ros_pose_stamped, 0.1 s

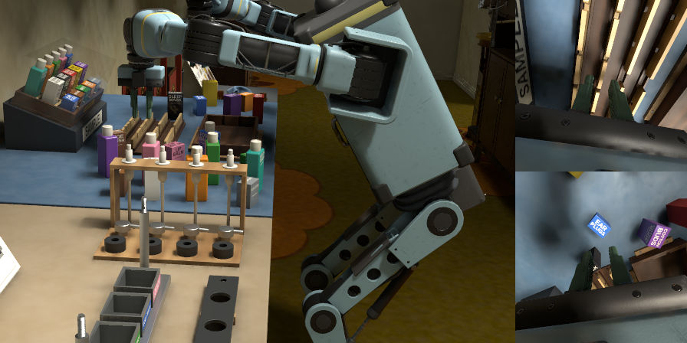R 471 -277 157, 0 -2 -100, -97 25 0, 24. L 587 -10 67, -1 0 -100, -100 1 1, 24. Base. Camera 262 1824 525, 1 -95 -31, -100 -3 4
right_pose: {position: {x: 0.4713, y: -0.2772, z: 0.1565}, orientation: {x: 0.613, y: -0.790, z: 0.005, w: 0.006}}
right_gripper: {position: 0.0241}
left_pose: {position: {x: 0.5875, y: -0.0103, z: 0.0667}, orientation: {x: 0.703, y: -0.712, z: -0.002, w: 0.003}}
left_gripper: {position: 0.0240}
base: {forward: 0.0000, left: 0.0000, turn_left: 0.000}

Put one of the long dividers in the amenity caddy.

right_pose: {position: {x: 0.5152, y: -0.2488, z: 0.1562}, orientation: {x: 0.679, y: -0.734, z: 0.007, w: 0.000}}
left_pose: {position: {x: 0.5875, y: -0.0100, z: 0.0686}, orientation: {x: 0.700, y: -0.714, z: 0.001, w: 0.002}}
base: {forward: 0.0000, left: 0.0001, turn_left: 0.000}
